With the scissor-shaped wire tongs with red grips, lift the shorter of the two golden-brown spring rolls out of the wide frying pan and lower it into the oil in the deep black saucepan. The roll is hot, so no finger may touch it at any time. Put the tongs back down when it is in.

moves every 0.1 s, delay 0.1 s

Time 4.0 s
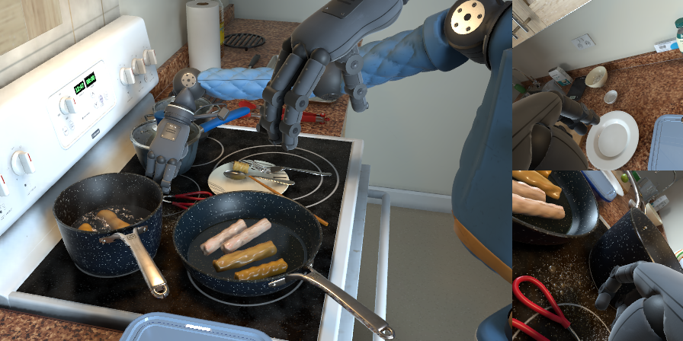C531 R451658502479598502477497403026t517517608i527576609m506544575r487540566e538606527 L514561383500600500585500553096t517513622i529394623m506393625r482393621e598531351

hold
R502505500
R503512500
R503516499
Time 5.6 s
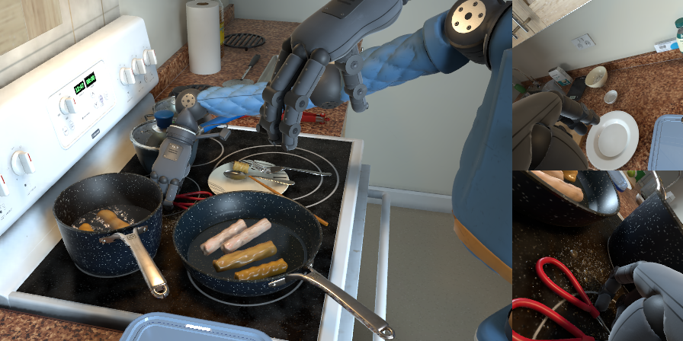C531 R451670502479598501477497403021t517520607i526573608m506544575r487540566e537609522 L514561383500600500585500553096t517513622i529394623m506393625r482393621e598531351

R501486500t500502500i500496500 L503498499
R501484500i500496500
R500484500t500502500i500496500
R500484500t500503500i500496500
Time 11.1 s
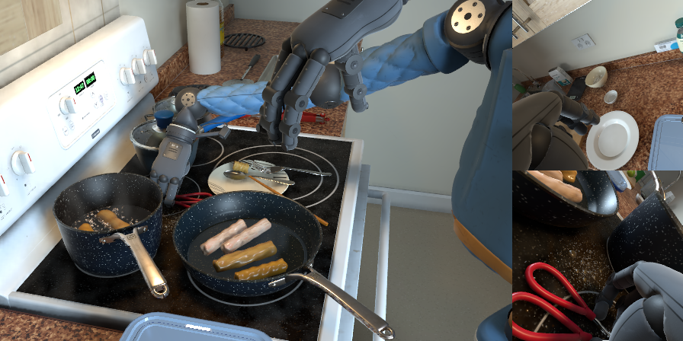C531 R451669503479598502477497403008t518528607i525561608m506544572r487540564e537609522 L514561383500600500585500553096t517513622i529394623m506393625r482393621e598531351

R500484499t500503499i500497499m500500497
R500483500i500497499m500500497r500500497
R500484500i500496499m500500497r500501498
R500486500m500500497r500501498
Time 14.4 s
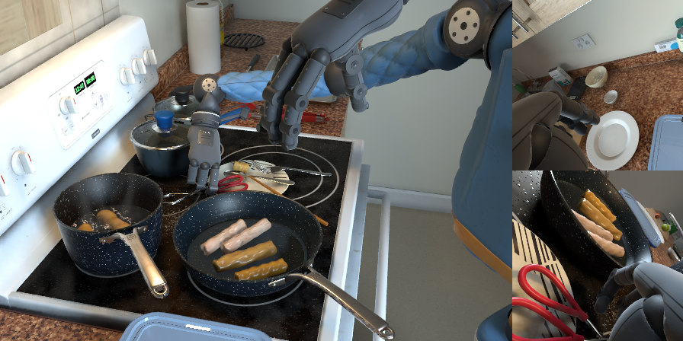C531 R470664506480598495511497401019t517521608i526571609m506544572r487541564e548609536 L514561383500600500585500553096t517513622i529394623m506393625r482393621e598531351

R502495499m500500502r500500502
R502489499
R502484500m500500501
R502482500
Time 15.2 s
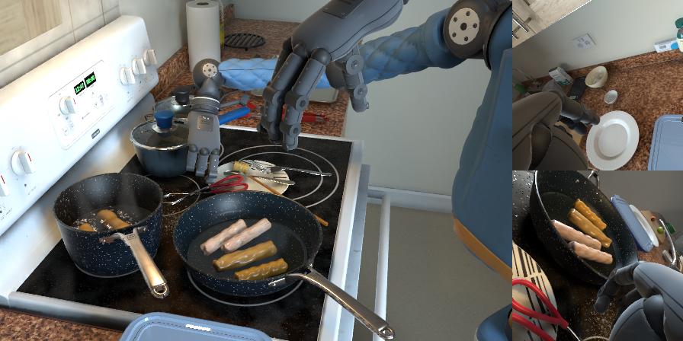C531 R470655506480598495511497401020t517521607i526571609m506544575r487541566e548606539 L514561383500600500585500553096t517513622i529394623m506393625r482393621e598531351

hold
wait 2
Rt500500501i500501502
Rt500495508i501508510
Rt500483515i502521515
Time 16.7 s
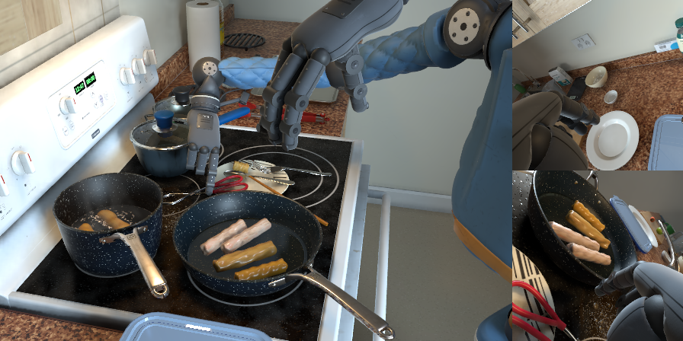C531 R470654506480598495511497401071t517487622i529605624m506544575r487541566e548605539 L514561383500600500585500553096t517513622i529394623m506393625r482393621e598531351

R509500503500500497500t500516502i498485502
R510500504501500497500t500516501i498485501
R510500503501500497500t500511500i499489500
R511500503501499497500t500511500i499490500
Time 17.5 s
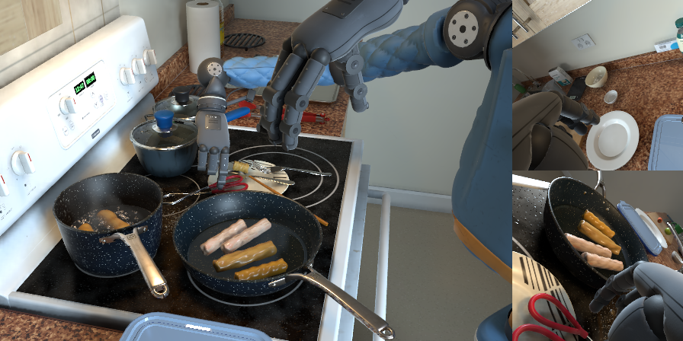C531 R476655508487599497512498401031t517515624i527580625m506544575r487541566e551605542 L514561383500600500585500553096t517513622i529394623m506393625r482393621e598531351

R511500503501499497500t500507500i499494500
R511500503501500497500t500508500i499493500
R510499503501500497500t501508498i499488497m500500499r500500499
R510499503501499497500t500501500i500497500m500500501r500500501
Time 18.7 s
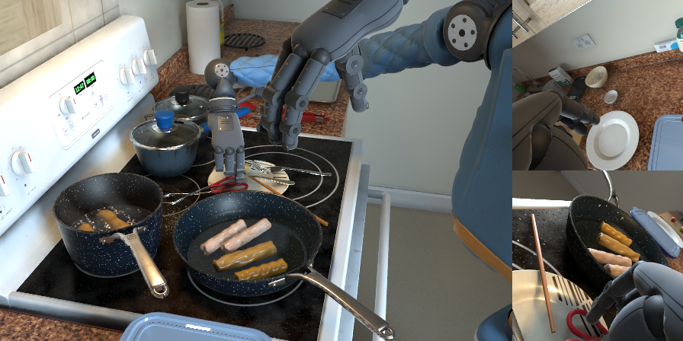C531 R486657512500600500513500401008t517529623i525564625m506544575r487540567e554603545 L514561383500600500585500553096t517513622i529394623m506393625r482393621e598531351

hold
R503501501
R504505502
R504507502
R504507501
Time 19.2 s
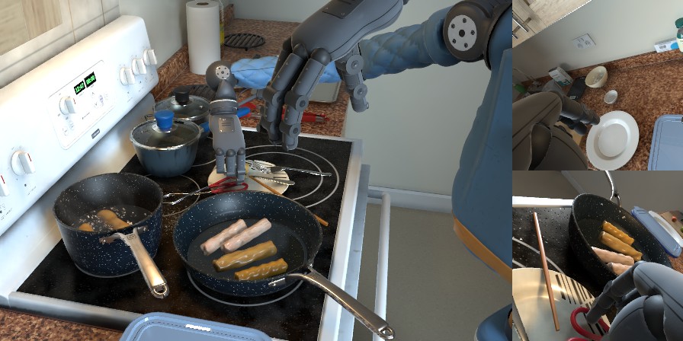C531 R487659513499600500513500401008t517529623i525564625m506544575r487540567e554604545 L514561383500600500585500553096t517513622i529394623m506393625r482393621e598531351

R504507501
R503506500
R502505500
R501503500
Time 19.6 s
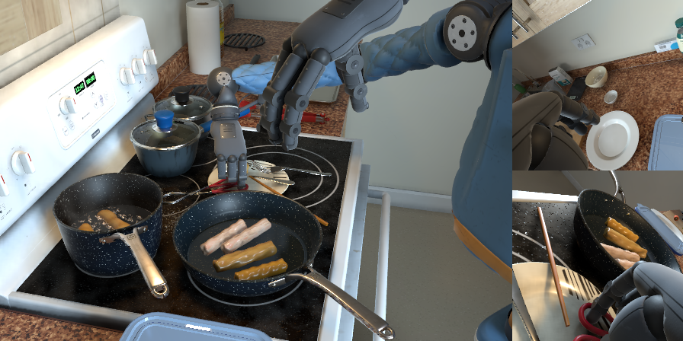C531 R487663513500600500513500401008t517529623i525564625m506544575r487540567e555605545 L514561383500600500585500553096t517513622i529394623m506393625r482393621e598531351

R501501500
R502499499
R502498499500500500500
hold
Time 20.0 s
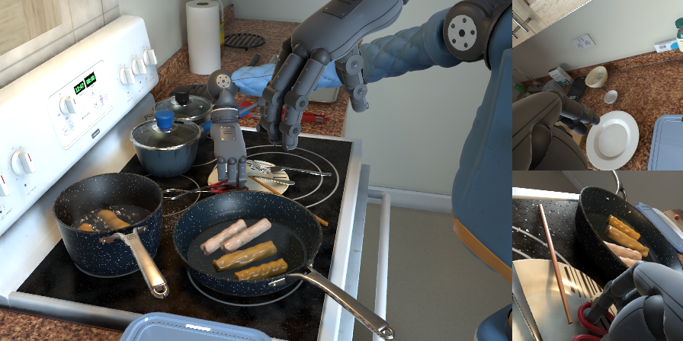C531 R487664513500600500513500401008t517529623i525564625m506544575r487540567e555606544 L514561383500600500585500553096t517513622i529394623m506393625r482393621e598531351

Rt500502500i500498500
R502499500t500505500i500496500
R502500501
Rt499500500i500499500
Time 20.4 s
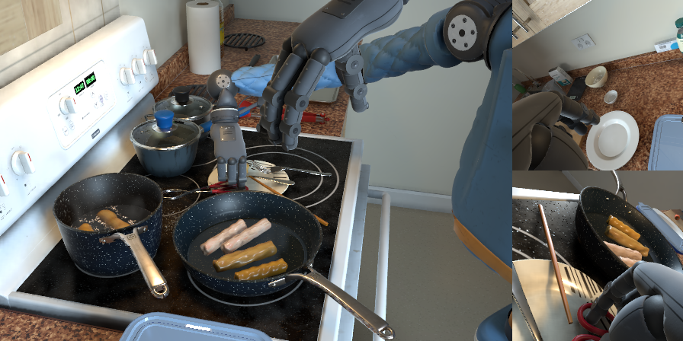C531 R487664513500600500513500401006t517531624i525563625m506544575r487540567e555606544 L514561383500600500585500553096t517513622i529394623m506393625r482393621e598531351

Rt501503499i500496499m500500499r500500499
Rt501506498i500494498m500500497r500500497
hold
Rt501506498i500494498m500500497r500500497
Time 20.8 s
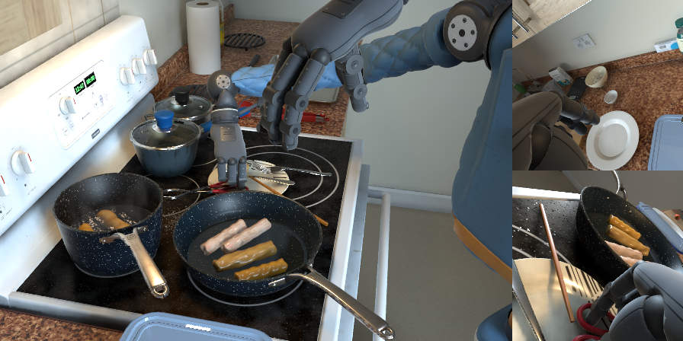C531 R487664513500600500513500401004t517532623i525562625m506544573r487540565e555606544 L514561383500600500585500553096t517513622i529394623m506393625r482393621e598531351

Rt501506499m500500497r500500497
Rm500500497r500500497
Rm500500497r500500497
Rt500497500i500502500
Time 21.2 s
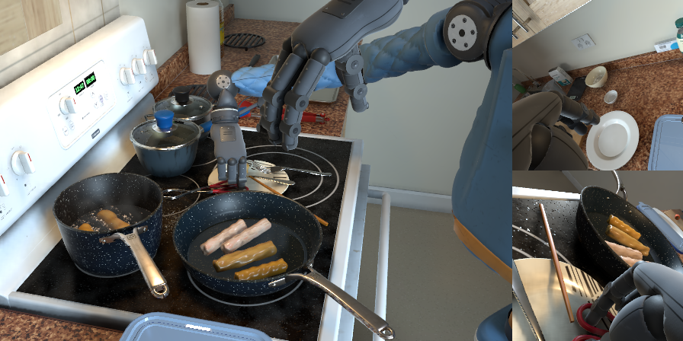C531 R487664513500600500513500401004t517532623i525561624m506544569r487540561e555606544 L514561383500600500585500553096t517513622i529394623m506393625r482393621e598531351

Rt500498500m500500498
Rt500498499
Rt500498499i500502500
Rt500498500
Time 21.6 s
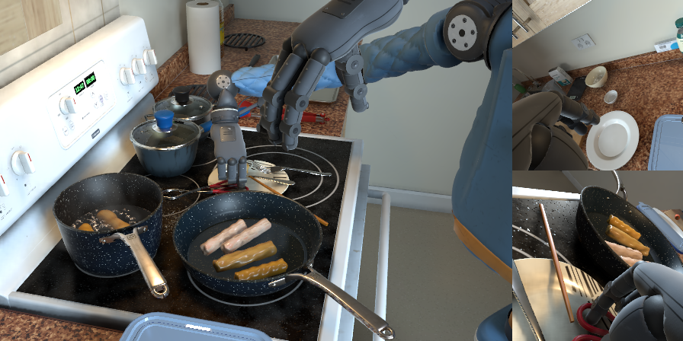C531 R487664513500600500513500401007t516530623i525563624m506544567r487540560e555606544 L514561383500600500585500553096t517513622i529394623m506393625r482393621e598531351

hold
Ri500502500
hold
hold
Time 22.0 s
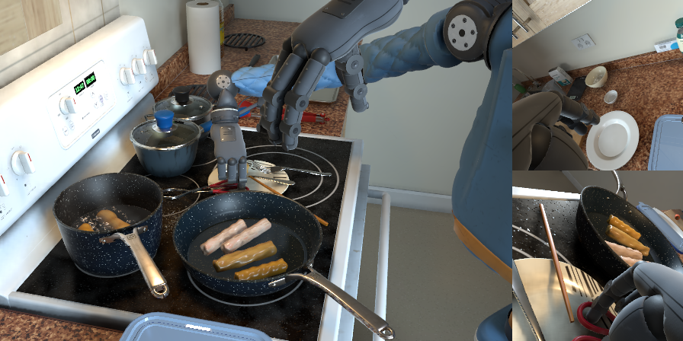C531 R487664513500600500513500401010t516528623i525565624m506544567r487540560e555606544 L514561383500600500585500553096t517513622i529394623m506393625r482393621e598531351

Ri500502500
hold
hold
Ri500502500
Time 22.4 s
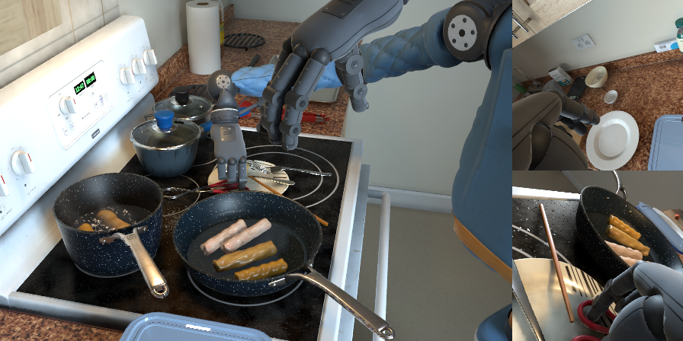C531 R487664513500600500513500401011t516528623i525567624m506544567r487540560e555606544 L514561383500600500585500553096t517513622i529394623m506393625r482393621e598531351

Rt500495500i500503500m500499508r500500506
R502498498t501489500i501509500
R503497496t501488500i501509500m500501506r500500505
R503497496m500501502r500500502
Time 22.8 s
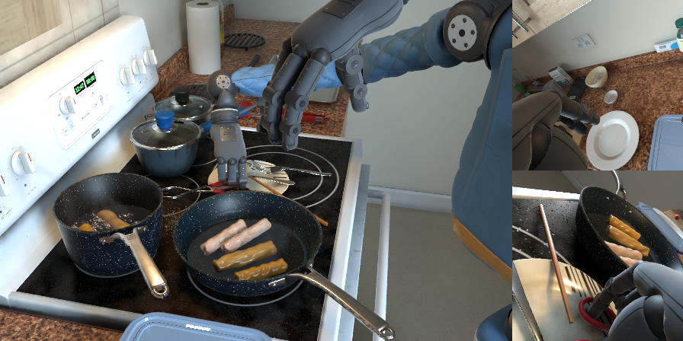C531 R487664513500600500513500401021t517521623i526573625m506543574r487540565e555606544 L514561383500600500585500553096t517513622i529394623m506393625r482393621e598531351

R503497496e499498501
R503498496e499498501
R503498497
R503498497i500500501
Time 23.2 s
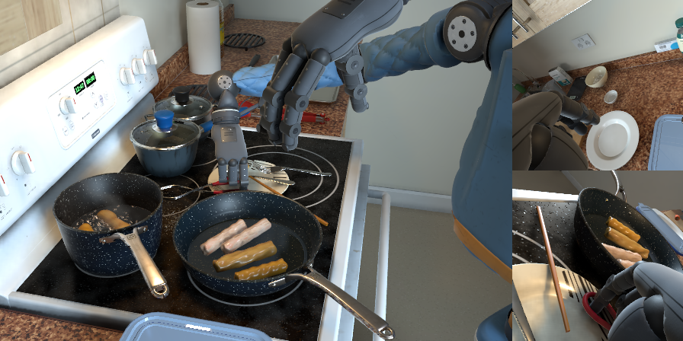C531 R488664511500600500513500401029t517515623i526578624m506544575r487540566e555606545 L514561383500600500585500553096t517513622i529394623m506393625r482393621e598531351

R503497498
hold
hold
hold
R502500499500502500500t500502501i500498500
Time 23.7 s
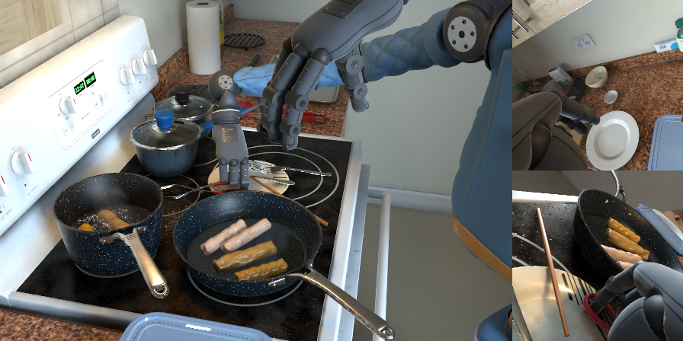C531 R488663510500600500513500401029t517515623i526577625m506544575r487540566e555605545 L514561383500600500585500553096t517513622i529394623m506393625r482393621e598531351

R503501500500504500500t500504500i500494499
R503502501500505500500t500509499i499490498m500500497r500501498
R503503500500505500500t500501500i500501500m500500501r500500501
Rm500500501r500500501
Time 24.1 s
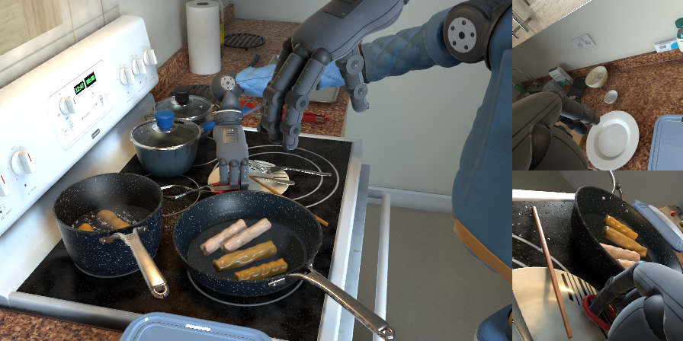C531 R489664511500600500508500400022t517519623i526572624m506544574r487540566e557606546 L514561383500600500585500553096t517513622i529394623m506393625r482393621e598531351

Rt500496501i501507501
Rt500497500i501507501
Ri501507501
Rt500498500i501507501
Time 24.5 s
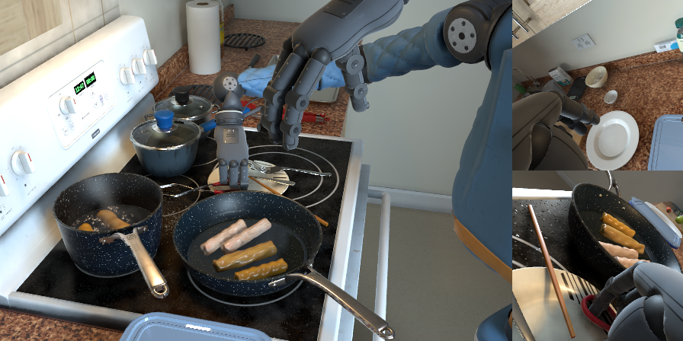C531 R489664511500600500506500400024t517517624i526572624m506544575r487540567e558606546 L514561383500600500585500553096t517513622i529394623m506393625r482393621e598531351

Rt500499500i501507501
Ri501507501
Rt500501500
Ri501507500
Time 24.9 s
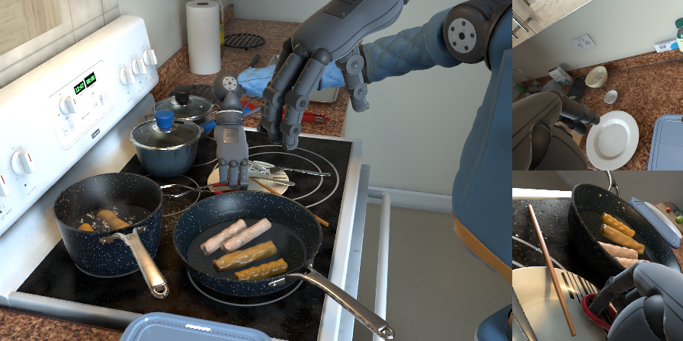C531 R489664511500600499506500400027t517516624i526574625m506544575r487540567e558606546 L514561383500600500585500553096t517513622i529394623m506393625r482393621e598531351

Rt500501500
hold
hold
Rt500502500i500502500
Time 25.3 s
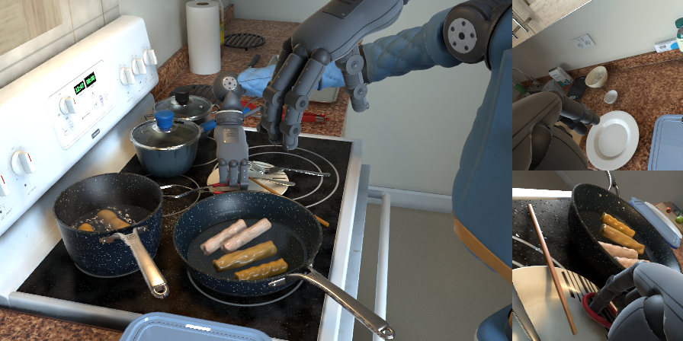C531 R489664511500600500506500400027t517517624i526577625m506544575r487540567e558606546 L514561383500600500585500553096t517513622i529394623m506393625r482393621e598531351

Rt500507499i499494499m500500499r500500499
Rt501513498i499487498m500500497r500500497
R502500500t501518497i498482497
Rt501513497m500500497r500500497
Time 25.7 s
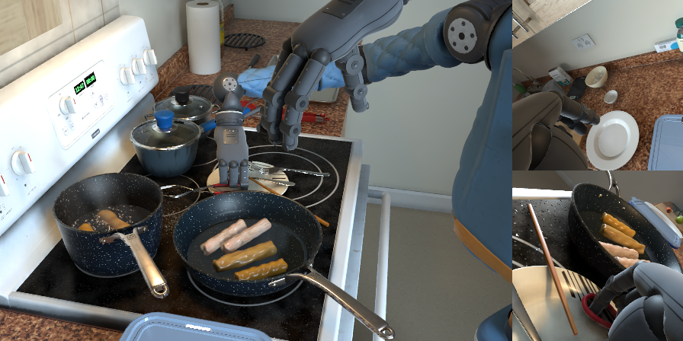C531 R489665510500600500506500400018t517523623i526572624m506544574r487540566e558606546 L514561383500600500585500553096t517513622i529394623m506393625r482393621e598531351

Rt500508499m500500497r500500497
Rt500500501i500500501m500500497r500500497
Rt499497502i500503502m500500497r500500497
Rt499498501i500501501m500500497
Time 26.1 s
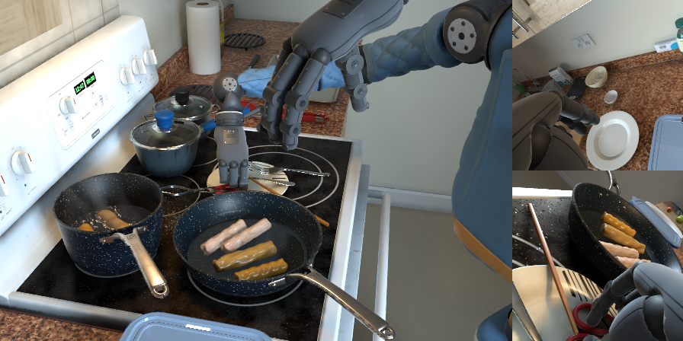C531 R489665511500600500506500400001t517535621i525560622m506544570r487540562e558606546 L514561383500600500585500553096t517513622i529394623m506393625r482393621e598531351

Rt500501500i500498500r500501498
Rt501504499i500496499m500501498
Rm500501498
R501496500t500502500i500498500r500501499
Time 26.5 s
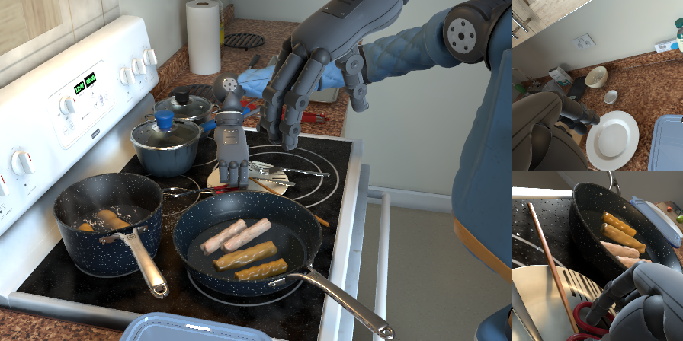C531 R489665511500600500506500400003t517533622i525561623m506544567r487541559e558606546 L514561383500600500585500553096t517513622i529394623m506393625r482393621e598531351

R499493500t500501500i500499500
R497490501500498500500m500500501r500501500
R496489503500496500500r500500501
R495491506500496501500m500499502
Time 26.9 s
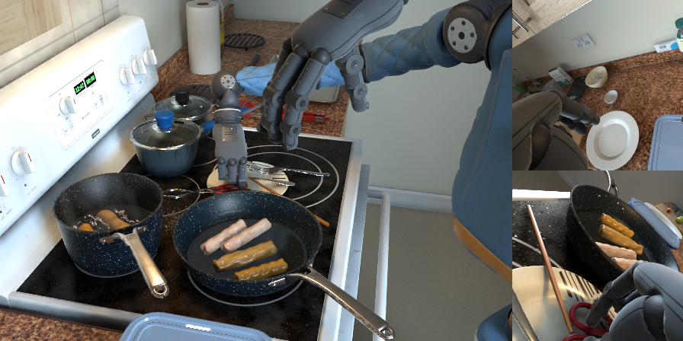C531 R488663511500600500507500400001t517534622i525560623m506545565r487542558e556605546 L514561383500600500585500553096t517513622i529394623m506393625r482393621e598531351

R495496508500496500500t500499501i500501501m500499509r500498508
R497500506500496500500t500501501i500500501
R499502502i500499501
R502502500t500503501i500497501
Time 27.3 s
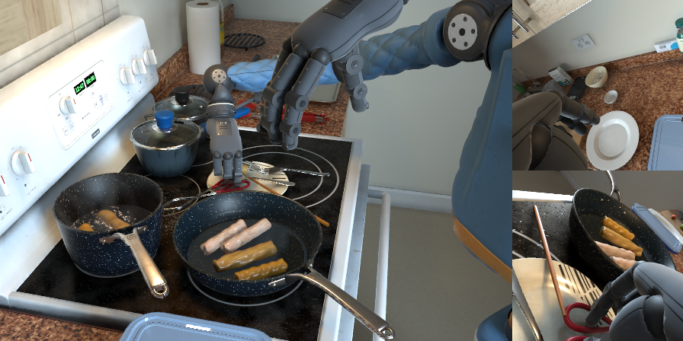C531 R485661514500600500513500401002t517534623i525561624m506543571r487540563e553604544 L514561383500600500585500553096t517513622i529394623m506393625r482393621e598531351

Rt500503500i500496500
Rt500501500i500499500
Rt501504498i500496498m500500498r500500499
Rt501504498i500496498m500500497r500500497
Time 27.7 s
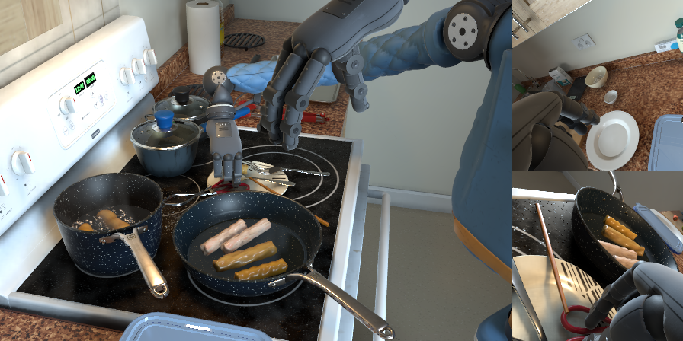C531 R485662514500600500514500401000t517536624i525558625m506544575r487540566e552605544 L514561383500600500585500553096t517513622i529394623m506393625r482393621e598531351

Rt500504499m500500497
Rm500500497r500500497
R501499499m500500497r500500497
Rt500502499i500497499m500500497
